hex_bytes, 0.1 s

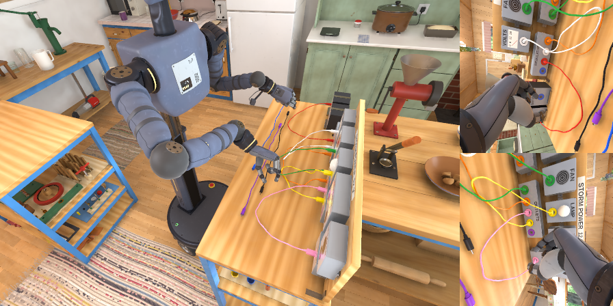R 101 678 542, 8 79 -61, 100 -5 7, 15, tips 15 26 124, 16 68 126, 6 44 74, -10 40 66, -21 39 60. L 254 676 998, 51 78 37, -68 10 73, 17, tips 15 -25 124, 15 -69 125, 6 -44 74, -10 -40 66, -22 -39 59. Base. Camera 1691, -5 70 71, 100 7 0

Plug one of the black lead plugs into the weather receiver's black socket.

8A97CF7EB874805898D6E80080080080080080080080080080080080080080080076489A8D576C81376DD3C800800800800800800800800800800800800800800800800800800
